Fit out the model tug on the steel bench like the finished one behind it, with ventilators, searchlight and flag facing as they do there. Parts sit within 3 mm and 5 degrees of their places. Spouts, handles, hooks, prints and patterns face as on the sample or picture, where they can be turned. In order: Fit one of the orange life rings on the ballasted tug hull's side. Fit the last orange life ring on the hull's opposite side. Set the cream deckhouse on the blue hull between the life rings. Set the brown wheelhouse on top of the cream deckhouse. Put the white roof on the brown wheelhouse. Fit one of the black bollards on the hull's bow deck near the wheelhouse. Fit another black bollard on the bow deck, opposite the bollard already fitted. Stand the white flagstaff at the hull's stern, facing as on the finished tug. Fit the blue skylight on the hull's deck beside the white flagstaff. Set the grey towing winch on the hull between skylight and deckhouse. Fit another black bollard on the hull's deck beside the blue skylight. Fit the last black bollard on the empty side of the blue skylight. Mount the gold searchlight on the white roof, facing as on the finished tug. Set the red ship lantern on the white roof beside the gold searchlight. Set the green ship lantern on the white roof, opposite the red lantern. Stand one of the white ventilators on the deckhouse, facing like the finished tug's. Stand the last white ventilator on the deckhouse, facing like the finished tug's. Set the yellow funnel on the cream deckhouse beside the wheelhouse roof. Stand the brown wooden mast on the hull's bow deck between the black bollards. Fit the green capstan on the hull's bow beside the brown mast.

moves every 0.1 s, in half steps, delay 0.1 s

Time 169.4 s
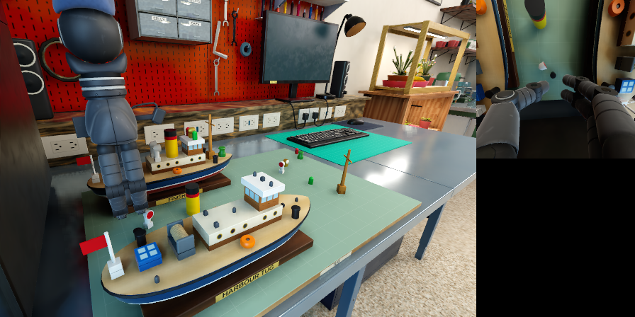C521 R452555342507600495550492414022t500477676i515522678m485521678e543421363

R498520496
R500512497
hold
hold
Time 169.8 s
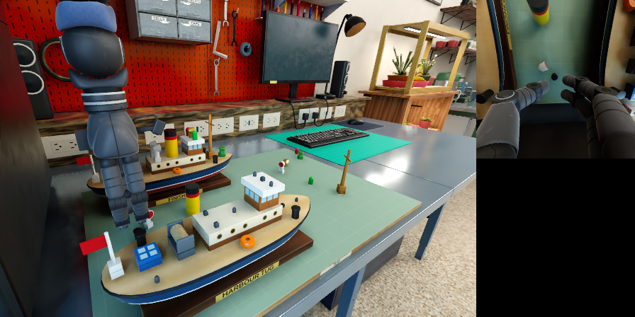C521 R451559342507600496551493415022t500477676i515522678m485521678e542424363

R500498497
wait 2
R500504497
R498512499
R498524499e488514499
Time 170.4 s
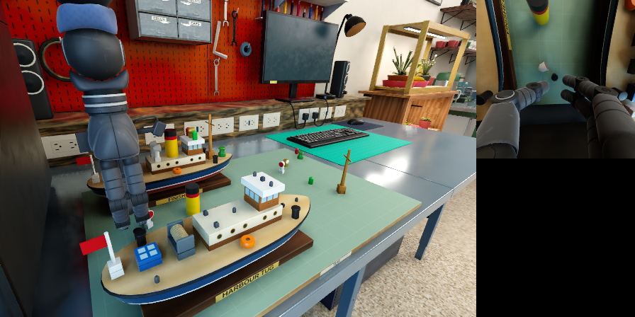C521 R452560342507600496551493414022t500477676i515522678m485521678e542425363

R498532499
R500532497
R500528497
R500518497
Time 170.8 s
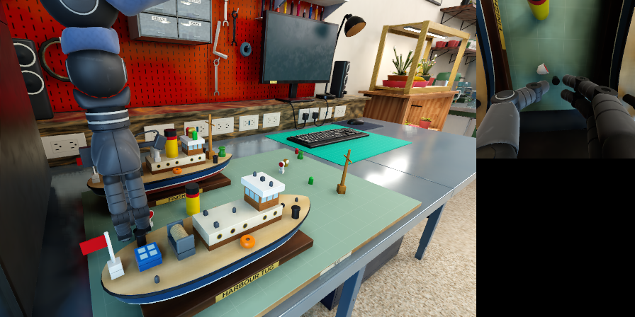C521 R451567342507600495551493414022t500477676i515522678m485521678e540428364

R500510497
hold
hold
hold
